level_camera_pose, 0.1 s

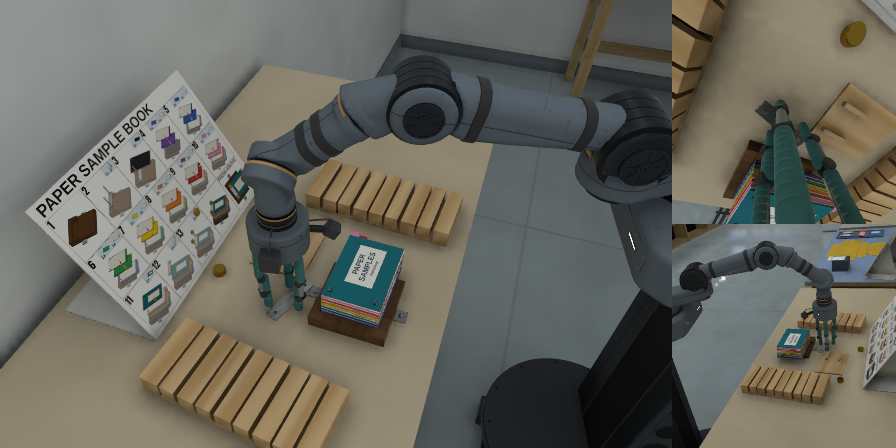R -96 818 619, -1 100 0, -78 0 63, 48. Base. Camera 832, 0 72 70, 100 0 0
R476704405499600500422500563048 B500500500

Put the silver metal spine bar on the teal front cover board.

R476704405499600500422500562008
